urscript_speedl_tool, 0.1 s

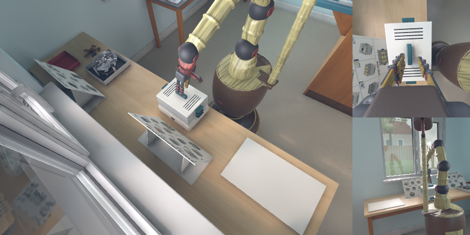R -55 805 649, -15 98 15, 67 -1 74, 40. Base. Camera 1780, -10 86 50, 99 11 0

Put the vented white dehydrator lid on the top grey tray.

speedl(in_tool([-0.018, 0.163, -0.106, 0.00, 0.00, 0.00]), a=5)
rq_move(103)
set_base([0.000, 0.000, 0.00])
